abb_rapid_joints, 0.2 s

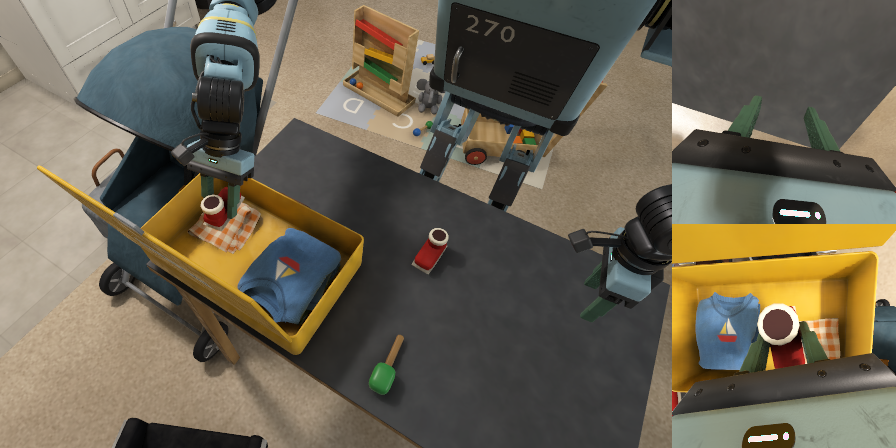R joints 83 57 -74 91 64 -60 27, 590 -353 158, 42 8 -91, 17 -98 0, 41. L joints 112 63 -116 122 -107 67 -23, 405 303 151, 9 0 -100, -99 -9 -9, 60. Torso joints 459. Base. Camera 888 90 806, -48 -30 -82, -52 85 0
T_ROB_R: MoveAbsJ [82.9,56.5,-74.3,91.4,64.2,-60.4,27.2], vmax, fine, tool0;
T_ROB_R: g_MoveTo 41.4;
T_ROB_L: MoveAbsJ [112.3,63.3,-115.6,121.7,-106.8,67.0,-22.8], vmax, fine, tool0;
T_ROB_L: g_MoveTo 60.5;
Set_torso [459.3];
Set_base [0.0,0.0,0.0];

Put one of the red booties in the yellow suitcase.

T_ROB_R: MoveAbsJ [83.1,55.0,-74.0,87.1,63.6,-60.2,27.5], vmax, fine, tool0;
T_ROB_R: g_MoveTo 38.4;
Set_base [-0.1,-0.1,0.0];
